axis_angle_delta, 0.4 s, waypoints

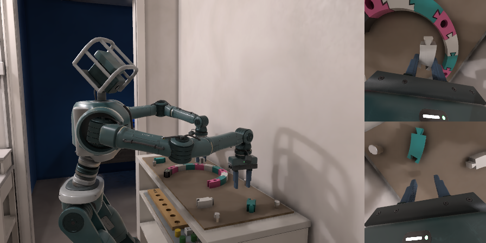R 611 -218 83, 0 0 -100, -99 -11 0, 44. L 519 160 89, 1 0 -100, 96 26 0, 32. Base. Camera 192 -1317 512, 15 98 -14, 99 -15 0

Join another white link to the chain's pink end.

right position: 1.5 -4.8 -1.1; rotation: -0.01 0.00 -1.00 27.5
left position: -2.2 -9.2 0.0; rotation: 0.00 0.00 -1.00 48.2; gripper: 2.2
